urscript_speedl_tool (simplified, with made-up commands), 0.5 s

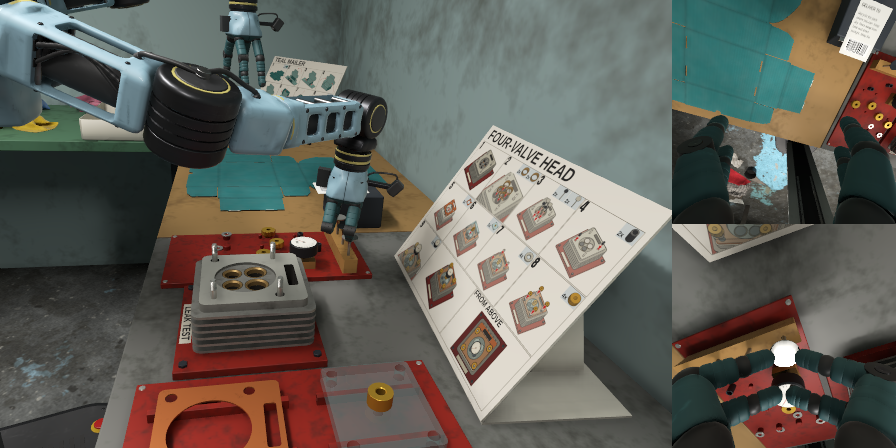R 28 349 768, -8 100 1, -15 -1 -99, 16, tips 19 -15 109, 19 17 109, -19 9 105, -19 -9 105. L -198 123 1112, 0 100 0, 48 0 -88, 112, tips 19 66 131, 19 -66 131, -19 -66 131, -19 66 131. Base. Camera 1213, 3 38 92, 100 -7 0

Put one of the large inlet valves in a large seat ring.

right: speedl(in_tool([-0.015, 0.012, -0.099, 0.00, 0.00, -0.07]), a=5)
right: rq_move(251)
right: set_thumb([0.000, 0.000, 0.000])
right: set_index([0.000, 0.000, 0.000])
right: set_middle([0.000, 0.000, 0.000])
right: set_ring([0.000, 0.000, 0.000])
left: speedl(in_tool([0.001, 0.000, 0.000, 0.00, 0.00, 0.00]), a=5)
left: rq_move(0)
left: set_thumb([0.000, 0.000, 0.000])
left: set_index([0.000, 0.000, 0.000])
left: set_middle([0.000, 0.000, 0.000])
left: set_ring([0.000, 0.000, 0.000])
set_base([0.000, 0.000, 0.000])
